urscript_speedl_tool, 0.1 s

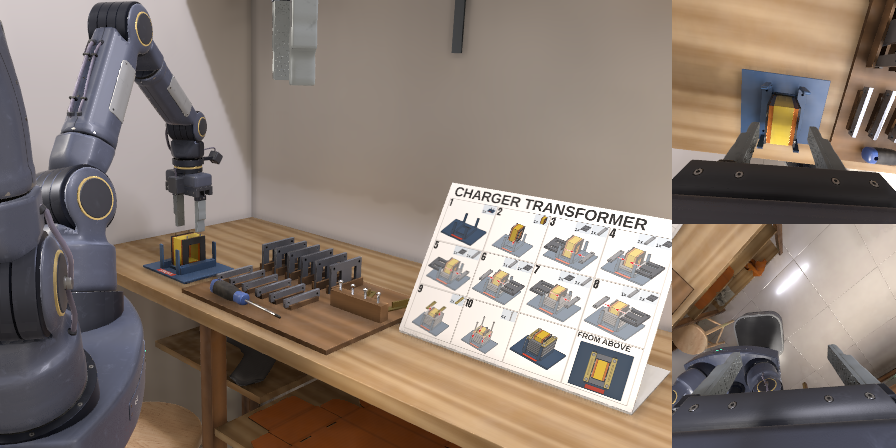R -40 12 615, 0 100 0, 20 0 -98, 110. L -324 380 1465, 0 100 1, 77 1 -64, 62. Base. Camera 493, 1 25 97, 100 -3 0

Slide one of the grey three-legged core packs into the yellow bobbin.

speedl(in_tool([0.000, 0.000, 0.000, 0.00, 0.00, 0.00]), a=5) # right
rq_move(0) # right
speedl(in_tool([0.080, 0.112, -0.014, 0.25, 0.33, -1.03]), a=5) # left
rq_move(19) # left
set_base([0.000, 0.000, 0.00])
